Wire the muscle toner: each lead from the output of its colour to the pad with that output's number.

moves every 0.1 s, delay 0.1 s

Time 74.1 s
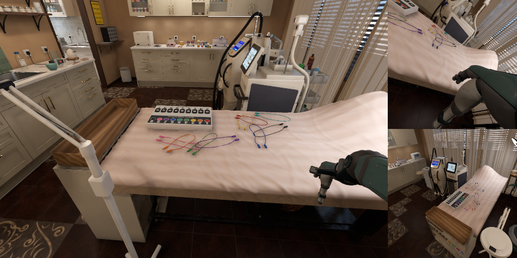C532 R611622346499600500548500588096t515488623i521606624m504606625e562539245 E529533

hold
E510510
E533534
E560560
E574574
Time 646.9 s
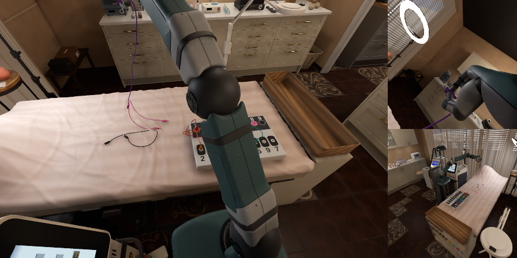C548 R440540429471581550459442570000t522534607i519553609m507545563e512550315 E488549

hold
R501498497
R503495494499500500500
R504493489497500499500
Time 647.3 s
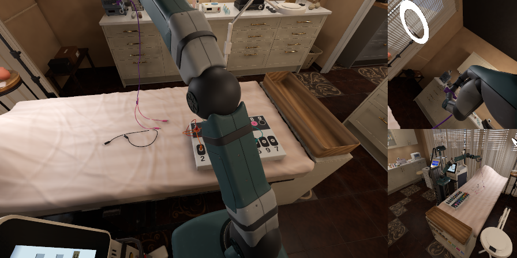C548 R441539429471581551459442570000t522534607i519553609m507545563e512549314 E488549

R505493486495500497500
R505493485495499496500
R506495484495499496500
R506497484494500497500t498522485i506476479
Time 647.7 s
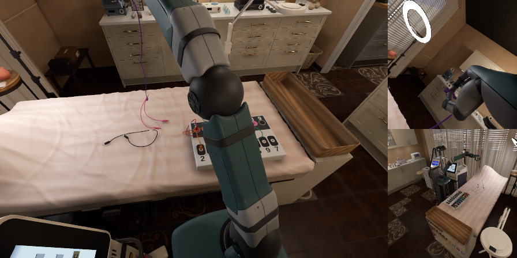C548 R442537423473585546457447573000t522534607i519553609m507545563e512548313 E488549

R506498483494500497500
R506499484494499497500
R506500484494499496500
R506501484494499496500
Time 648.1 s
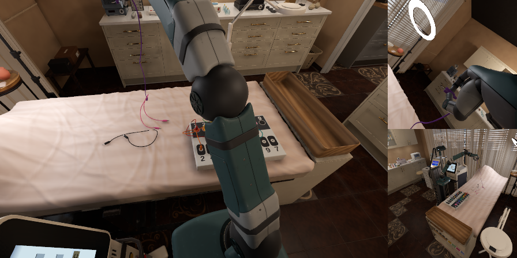C548 R445536416477589538454455577000t521534607i519553609m507545563e514546310 E488549

R506501484495499497500
R506500484495500497500
R506499485495500497500
R504499489496500497500
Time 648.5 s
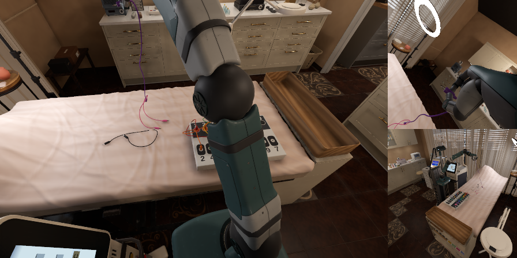C548 R448536409481593531451464579000t521534607i519553609m507545563e515544307 E488549

R502499493497500498500
hold
R500500499
hold
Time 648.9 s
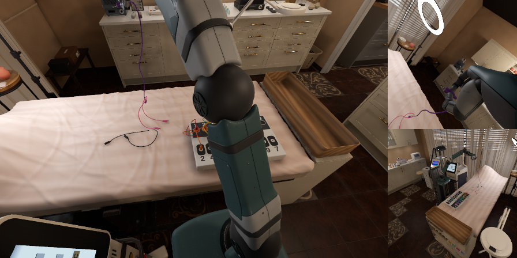C548 R449536405483595526450469581000t521534607i519553609m507545563e515544307 E488549

hold
hold
hold
hold
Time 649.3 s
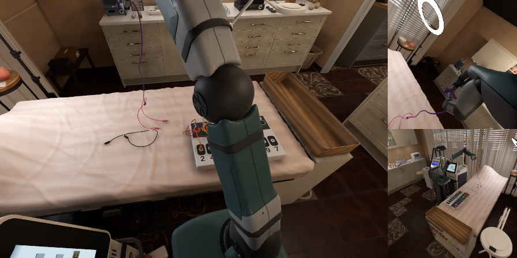C548 R449536405483595526450469581000t521534607i519553609m507545563e515544307 E488549

hold
hold
hold
hold
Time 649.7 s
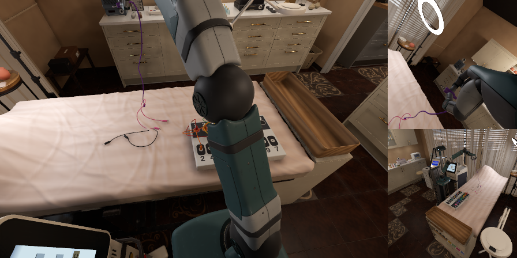C548 R449536405483595526450469581000t521534607i519553609m507545563e515544307 E488549

hold
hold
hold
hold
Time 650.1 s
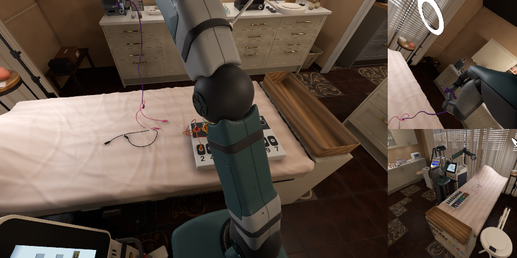C548 R449536405483595526450469581000t521534607i519553609m507545563e515544307 E488549

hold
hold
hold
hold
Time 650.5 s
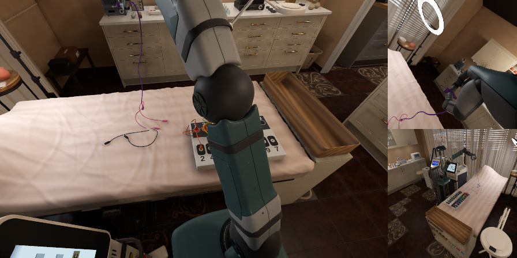C548 R449536405483595526450469581000t521534607i519553609m507545563e515544307 E488549

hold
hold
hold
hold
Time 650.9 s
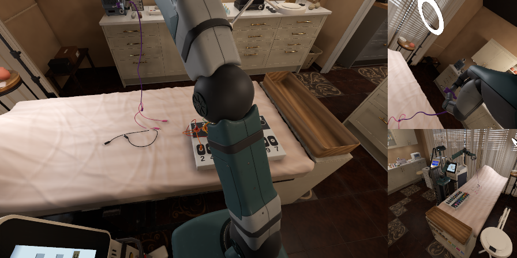C548 R449536405483595526450469581000t521534607i519553609m507545563e515544307 E488549

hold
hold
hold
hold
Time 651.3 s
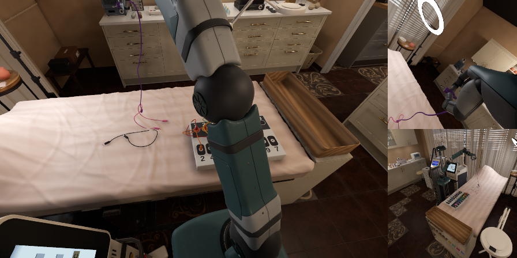C548 R449536405483595526450469581000t521534607i519553609m507545563e515544307 E488549

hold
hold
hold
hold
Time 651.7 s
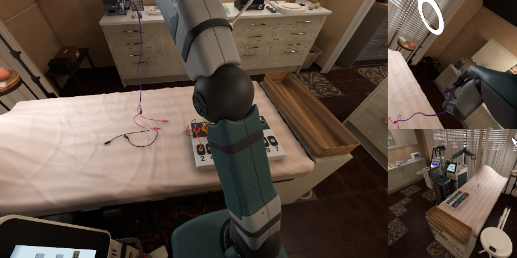C548 R449536405483595526450469581000t521534607i519553609m507545563e515544307 E488549

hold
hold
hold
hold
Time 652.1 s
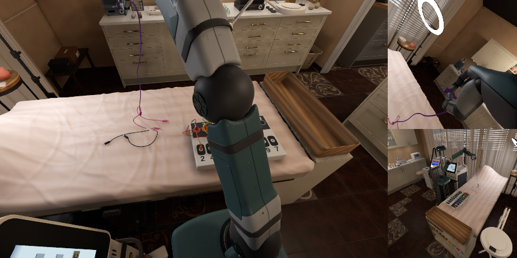C548 R449536405483595526450469581000t521534607i519553609m507545563e515544307 E488549

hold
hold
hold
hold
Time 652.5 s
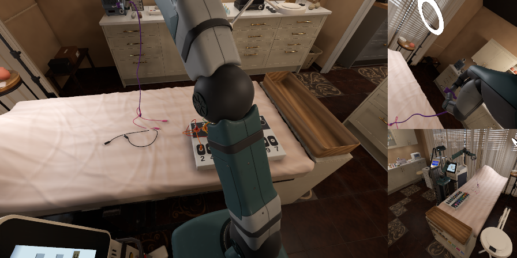C548 R449536405483595526450469581000t521534607i519553609m507545563e515544307 E488549

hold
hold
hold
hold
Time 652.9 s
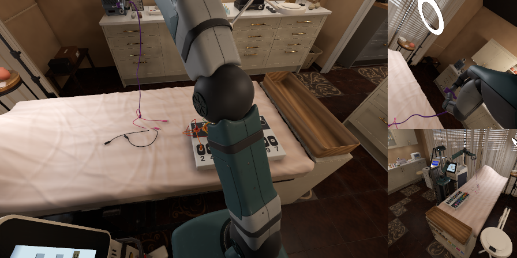C548 R449536405483595526450469581000t521534607i519553609m507545563e515544307 E488549

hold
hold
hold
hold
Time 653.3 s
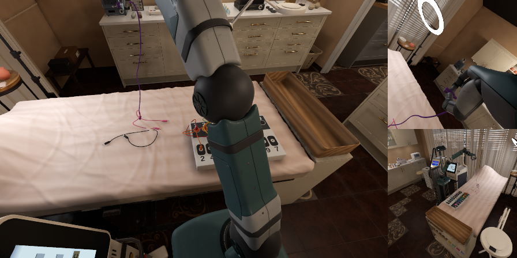C548 R449536405483595526450469581000t521534607i519553609m507545563e515544307 E488549

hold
Rt497522485i506475478
hold
hold
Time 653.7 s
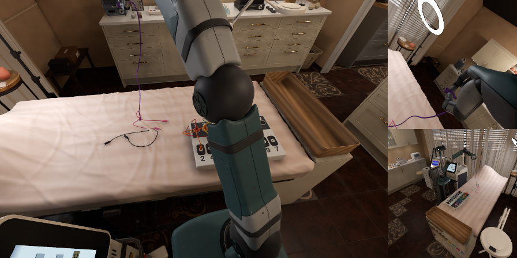C548 R449536405483595526450469581000t521534607i519553609m507545563e515544307 E488549

hold
hold
hold
hold
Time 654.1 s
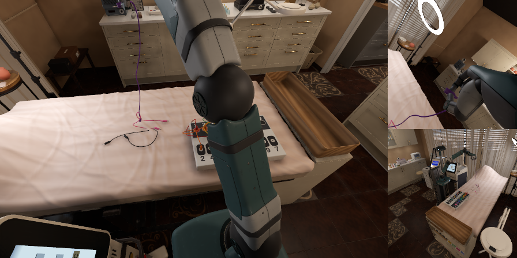C548 R449536405483595526450469581000t518534607i519553610m507545563e515544307 E488549

hold
hold
hold
hold
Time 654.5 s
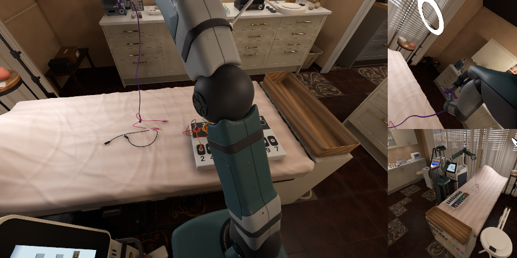C548 R449536405483595526450469581000t518534607i519553610m507545563e515544307 E488549

hold
hold
hold
hold
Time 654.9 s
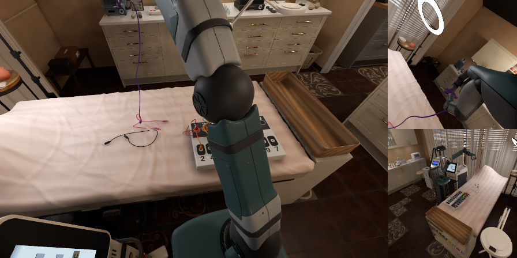C548 R449536405483595526450469581000t518534607i519554610m507545563e515544307 E488549

Rt501521485
hold
hold
hold
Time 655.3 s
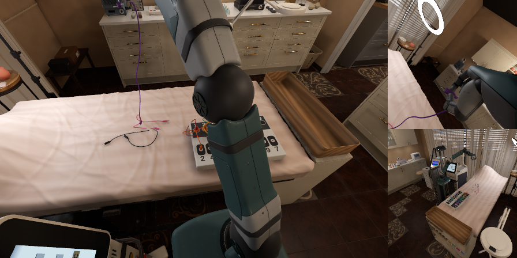C548 R449536405483595526450469581000t518534607i519553610m507545563e515544307 E488549

hold
hold
hold
hold
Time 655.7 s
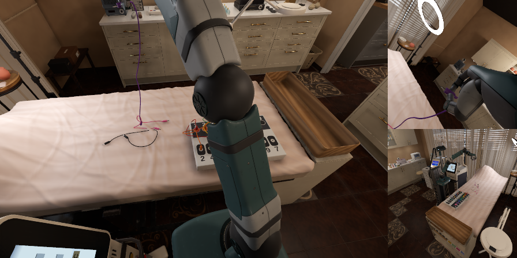C548 R449536405483595526450469581000t518534607i519553610m507545563e515544307 E488549

hold
hold
hold
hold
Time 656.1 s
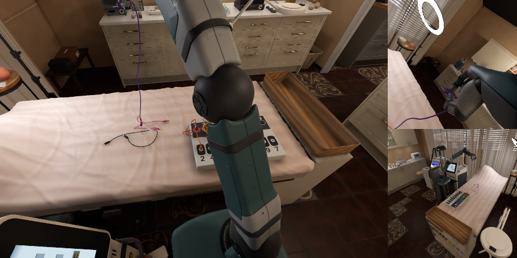C548 R449536405483595526450469581000t518534607i519553610m507545563e515544307 E488549

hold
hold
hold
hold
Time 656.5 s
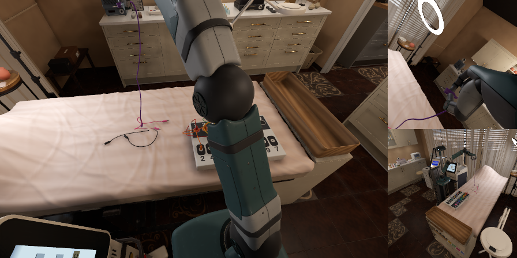C548 R449536405483595526450469581000t518534607i519553610m507545563e515544307 E488549

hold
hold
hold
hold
